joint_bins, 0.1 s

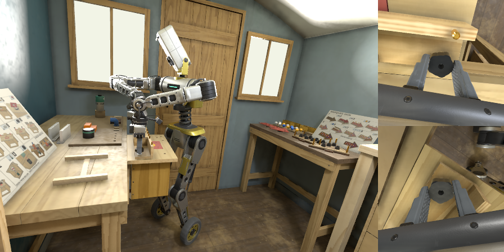R joints 88 25 -102 115 83 -80 165, 344 -48 919, 0 0 -100, -96 -27 0, 36. L joints 95 40 -111 90 94 -73 -167, 486 204 919, 0 0 -100, 58 81 0, 36. Torso joints 441. Base. Camera 940 885 1251, -73 -63 -25, -67 74 10

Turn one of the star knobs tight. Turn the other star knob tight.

128 128 128 128 128 128 128 110 128 128 128 128 128 128 128 110 128 128 128 128
